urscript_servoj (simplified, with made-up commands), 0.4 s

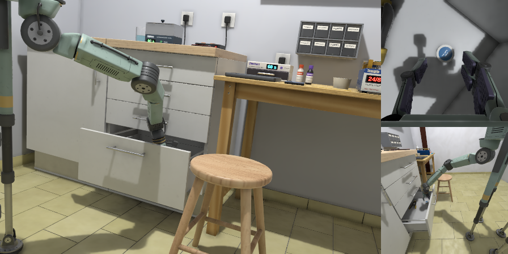R joints 3 75 -125 69 66 -52 -85, 766 262 81, 29 -4 -96, -17 -99 -1, 63. Torso joints 414. Camera 287 -1153 604, 37 91 -19, 93 -36 10
servoj([0.0471, 1.3117, -2.1732, 1.1969, 1.1436, -0.9062, -1.4922])
rq_move(121)
set_torso([0.414])

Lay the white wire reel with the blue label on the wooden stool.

servoj([0.0444, 1.2970, -2.1754, 1.1791, 1.1340, -0.8952, -1.4910])
